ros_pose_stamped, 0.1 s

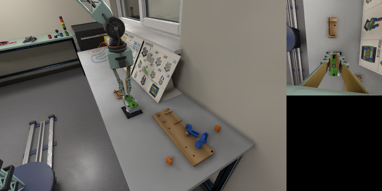R 878 -109 109, 0 0 -100, 99 -14 0, 14. Base. Camera 695 -780 557, 32 75 -58, 89 -45 -8
pose: {position: {x: 0.8779, y: -0.1087, z: 0.1085}, orientation: {x: 0.754, y: 0.657, z: 0.000, w: 0.001}}
gripper: {position: 0.0137}
base: {forward: 0.0000, left: 0.0000, turn_left: 0.000}

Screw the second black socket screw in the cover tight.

pose: {position: {x: 0.8772, y: -0.1075, z: 0.1025}, orientation: {x: 0.755, y: 0.656, z: 0.002, w: 0.000}}
base: {forward: 0.0000, left: 0.0001, turn_left: 0.000}
